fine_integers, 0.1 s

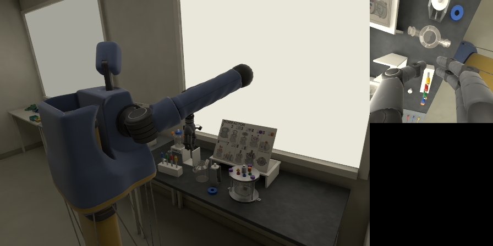R 581 2 256, 0 -1 -100, -93 -37 0, 22, tips 0 -23 176, 15 21 178, -15 22 178. Base. Camera -448 -1109 954, 63 71 -33, 73 -68 -6
58072,188,25576,25980,-17528,146,2244,0,-2317,17623,1517,2143,17808,-1517,2210,17811,0,0,0

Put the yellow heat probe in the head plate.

56539,5340,24462,25819,-17916,124,2207,0,-2346,17614,1517,2091,17748,-1517,2213,17856,-6,-2,1
